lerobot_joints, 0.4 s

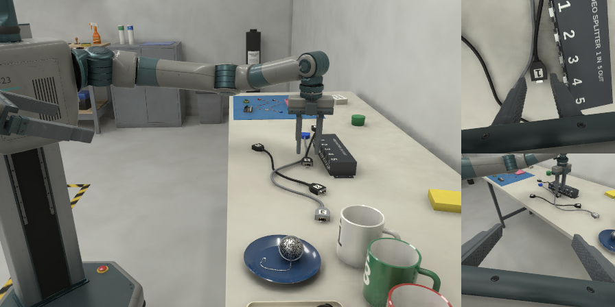R joints 62 33 -27 103 -67 85 -19, 568 -75 279, -9 90 -42, 99 2 -17, 128. L joints 72 56 -52 65 71 -106 -48, 657 596 53, 0 0 -100, 78 62 0, 43. Torso joints 627. Camera 1268 -335 484, -66 65 -37, 71 71 -2
{"right_j1.pos": 62.2, "right_j2.pos": 33.1, "right_j3.pos": -26.8, "right_j4.pos": 103.4, "right_j5.pos": -67.2, "right_j6.pos": 84.6, "right_j7.pos": -19.4, "right_grip.pos": 100, "left_j1.pos": 72.4, "left_j2.pos": 56.0, "left_j3.pos": -52.3, "left_j4.pos": 64.9, "left_j5.pos": 70.5, "left_j6.pos": -106.1, "left_j7.pos": -48.5, "left_grip.pos": 34, "t1.pos": 626.8}

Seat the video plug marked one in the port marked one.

{"right_j1.pos": 62.2, "right_j2.pos": 33.0, "right_j3.pos": -26.8, "right_j4.pos": 103.5, "right_j5.pos": -67.2, "right_j6.pos": 84.6, "right_j7.pos": -19.3, "right_grip.pos": 100, "left_j1.pos": 69.9, "left_j2.pos": 54.3, "left_j3.pos": -52.4, "left_j4.pos": 63.1, "left_j5.pos": 69.8, "left_j6.pos": -102.8, "left_j7.pos": -49.2, "left_grip.pos": 34, "t1.pos": 627.0}
